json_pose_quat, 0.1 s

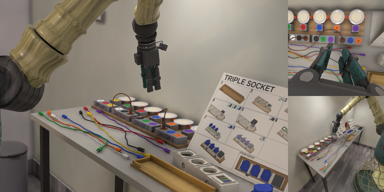R 687 -385 1053, 29 -5 -96, -73 -66 -18, 28. Camera -925 -935 1422, 91 33 -24, 35 -94 4
{"arm": {"position": [0.687, -0.385, 1.053], "rotation": [0.037, -0.900, 0.410, -0.142], "gripper": 0.028}}

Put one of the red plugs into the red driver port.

{"arm": {"position": [0.710, -0.344, 1.072], "rotation": [0.081, -0.878, 0.457, -0.113]}}
